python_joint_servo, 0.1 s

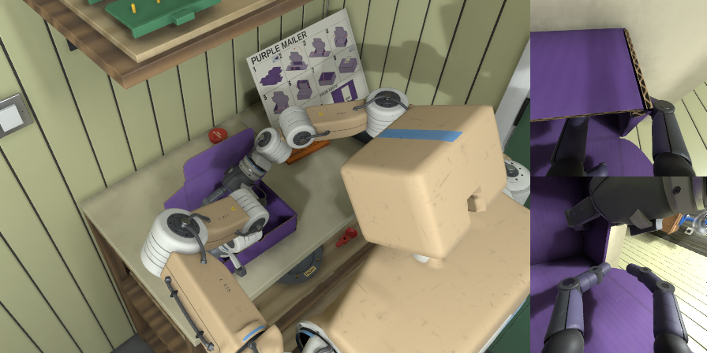R joints 90 10 -95 73 -34 10 63, 509 80 129, 19 75 -63, -15 66 74, 22, tips 0 -20 146, 0 19 147. L joints 100 1 -119 94 -66 -25 92, 483 103 22, 53 6 -85, 1 100 7, 3, tips 0 14 146, 0 -6 142. Torso joints 483. Base. Camera -123 451 1053, 50 -45 -74, -67 -75 0
right.servo_j([1.569, 0.183, -1.666, 1.266, -0.592, 0.183, 1.107])
right.gripper.move(0.022)
right.move_thumb(0.000, -0.020, 0.146)
right.move_index(0.000, 0.019, 0.147)
left.servo_j([1.745, 0.009, -2.075, 1.641, -1.153, -0.441, 1.605])
left.gripper.move(0.003)
left.move_thumb(0.000, 0.014, 0.146)
left.move_index(0.000, -0.006, 0.142)
torso.move(0.483)
base.move(0.000, 0.000, 0.000)

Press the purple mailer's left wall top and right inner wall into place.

right.servo_j([1.542, 0.108, -1.673, 1.151, -0.564, 0.212, 1.077])
right.gripper.move(0.023)
left.servo_j([1.745, 0.012, -2.074, 1.644, -1.151, -0.444, 1.605])
left.gripper.move(0.000)
left.move_thumb(0.000, 0.000, 0.140)
left.move_index(0.000, 0.017, 0.126)
